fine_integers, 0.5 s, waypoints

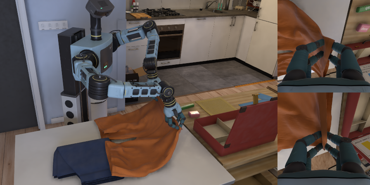R 601 -276 949, 34 15 -93, 78 51 37, 0, tips 20 -9 130, 19 6 129, -19 6 129, -19 -8 130. L 448 -42 950, 24 -3 -97, 81 55 19, 0, tips 19 8 128, 19 -4 128, -19 -5 129, -19 6 129. Base. Camera 646 -1332 1677, -21 86 -47, 97 26 4
60130,-27613,94936,13789,25291,4415,0,1957,-920,12985,1857,578,12920,-1857,622,12945,-1857,-811,13018,44811,-4250,95045,13797,25615,1326,0,1890,758,12810,1857,-370,12756,-1857,-527,12869,-1857,611,12853,0,0,0

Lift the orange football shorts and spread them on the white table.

65258,-23890,83471,12514,24373,4784,100,1860,1711,11331,1857,-2973,10055,-1857,-2942,10103,-1857,2977,10045,49393,-588,83085,13540,26335,1756,0,1841,-1409,11479,1857,2707,10307,-1857,2784,10230,-1857,-2696,10279,-1,-1,1
